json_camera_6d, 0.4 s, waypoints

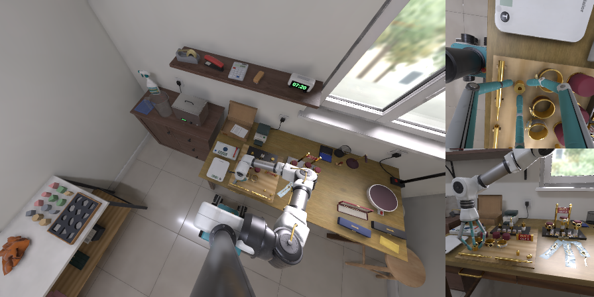R 128 257 1229, 0 42 91, 70 -65 30, 37, tips 0 -25 199, 22 12 199, -21 12 199. Base. Camera 1256, 0 -42 -91
{"arm": {"position": [0.128, 0.257, 1.229], "rotation": [-0.714, -0.633, 0.299, 0.701, -0.648, 0.300], "gripper": 0.037, "thumb": [0.000, -0.025, 0.199], "index": [0.022, 0.012, 0.199], "middle": [-0.021, 0.012, 0.199]}, "base": [0.000, 0.000, 0.000]}

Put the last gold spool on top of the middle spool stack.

{"arm": {"position": [0.128, 0.258, 1.231], "rotation": [-0.717, -0.631, 0.296, 0.697, -0.651, 0.301], "gripper": 0.029, "thumb": [0.000, -0.021, 0.199], "index": [0.018, 0.010, 0.199], "middle": [-0.017, 0.010, 0.199]}, "base": [0.000, 0.000, 0.000]}
